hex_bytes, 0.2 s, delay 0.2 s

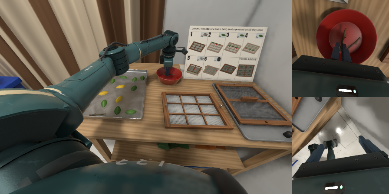R 511 280 58, 0 100 0, 85 0 -53, 110. L 131 367 591, 8 99 14, -13 15 -98, 9. Base. Head 32 44. Camera 409, 0 70 72, 100 0 0

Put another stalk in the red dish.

800800800800800800000800809808800800800C15800800800800800
